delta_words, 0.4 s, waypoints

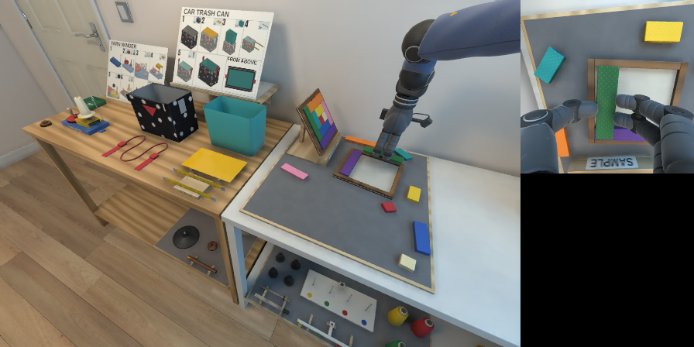R 421 470 630, 1 100 -1, -59 0 -81, 23, tips 0 -25 159, 15 21 160, -15 21 160. Base. Camera 530, 0 66 75, 100 0 0

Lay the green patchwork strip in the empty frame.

R right 4 down 11 away 4 tipaway 0 close 15t500508496i500493497m500493497
